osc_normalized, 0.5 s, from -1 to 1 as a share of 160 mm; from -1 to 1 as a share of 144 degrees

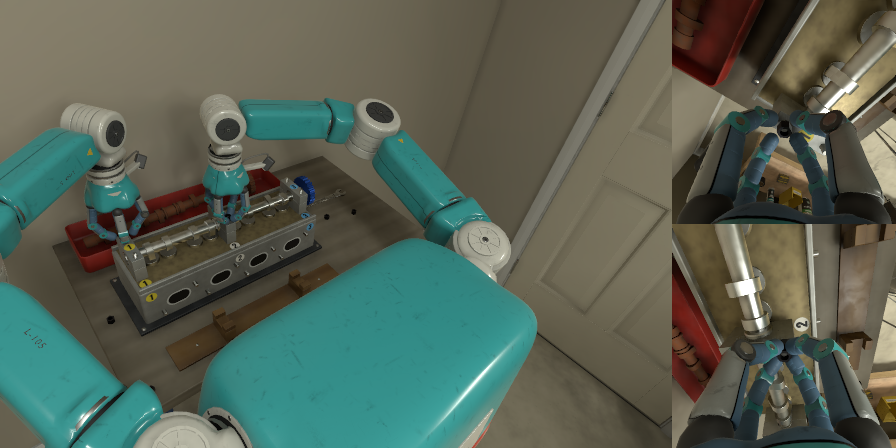R 469 -36 167, 1 0 -100, -56 83 -1, 8, tips 0 -10 123, 12 0 122, 0 11 123, -11 0 123. L 531 150 168, 0 0 -100, -20 -98 0, 21, tips 0 17 123, 17 0 123, 0 -17 123, -17 0 123. Base. Camera -132 300 732, 52 -57 -64, -66 -74 12

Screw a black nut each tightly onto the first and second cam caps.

[0.002, 0.006, -0.002, 0.000, -0.001, -0.415, 1.00, 0.000, 0.000, 0.000, 0.000, 0.000, 0.000, 0.000, 0.000, 0.000, 0.000, 0.000, 0.000, 0.000, 0.001, -0.003, 0.000, -0.001, 0.413, 0.67, 0.000, 0.000, 0.000, 0.000, 0.000, 0.000, 0.000, 0.000, 0.000, 0.000, 0.000, 0.000, 0.000, 0.000, 0.000]
